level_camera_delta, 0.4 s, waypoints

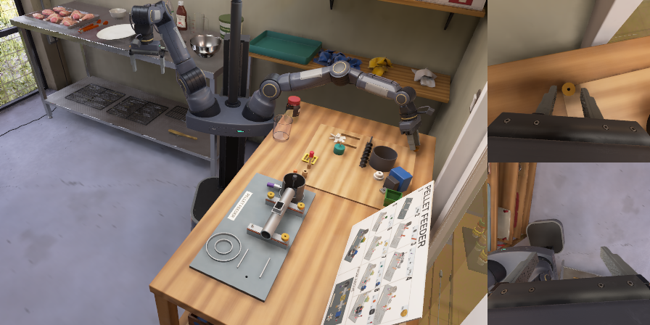R -373 661 1441, 0 100 0, -100 0 7, 110. L 793 875 1268, 36 87 -34, -68 0 -73, 41. Base. Camera 910, 3 62 78, 100 -5 0

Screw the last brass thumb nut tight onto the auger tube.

R500500500 L503508497500500500500 B500500500
